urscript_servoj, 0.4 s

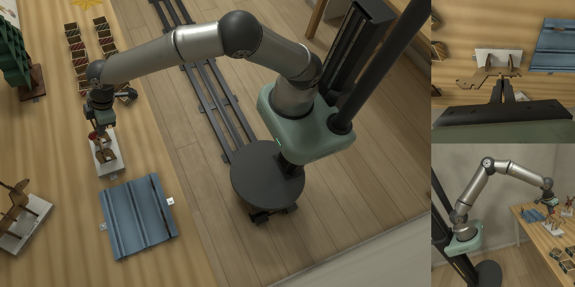R joints -14 42 -34 84 38 47 -41, 689 -73 986, 30 4 -95, -13 99 0, 5. Torso joints 525. Base. Camera 574 517 1816, -21 -44 -87, -92 38 3
servoj([-0.2389, 0.7250, -0.5881, 1.4709, 0.6598, 0.8252, -0.7069])
rq_move(244)
set_torso([0.525])
set_base([0.000, 0.000, 0.0000])

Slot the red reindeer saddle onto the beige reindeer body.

servoj([-0.2618, 0.7516, -0.6237, 1.4698, 0.6675, 0.8029, -0.5849])
rq_move(254)
set_base([0.000, 0.000, -0.0001])
